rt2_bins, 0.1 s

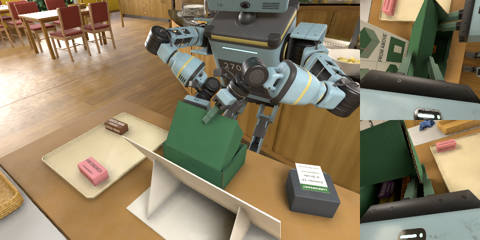R 565 -25 910, 93 -1 -35, -1 -100 -2, 15. L 583 107 987, 29 -51 -81, -94 1 -35, 39. Base. Camera 1167 446 1419, -65 -53 -54, -61 79 -3

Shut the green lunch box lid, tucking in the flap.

0 118 128 131 128 128 128 220 128 128 128 128 128 128 165 128 128 128
